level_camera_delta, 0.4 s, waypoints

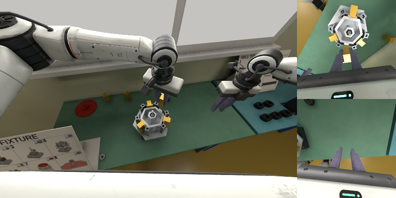R 351 426 272, 0 100 0, 100 0 -1, 31. L 63 375 281, 10 98 16, -87 1 50, 24. Base. Head 1 52. Camera 603, 0 79 62, 100 0 0

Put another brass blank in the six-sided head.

R500500500500500500500 L484499421498446501476 B500500500
